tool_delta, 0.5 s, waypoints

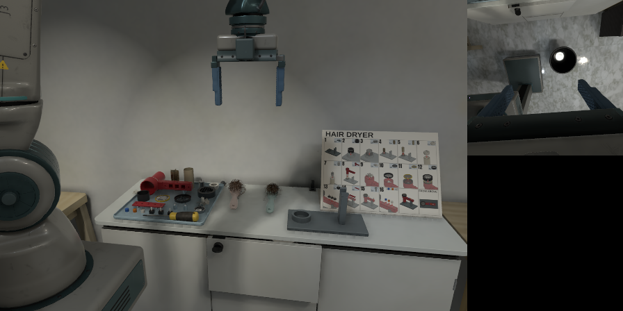R 27 93 654, 0 100 0, 98 0 -19, 110. Base. Camera 557, -1 31 95, 100 2 0

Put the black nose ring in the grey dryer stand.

R500500500 B649499495
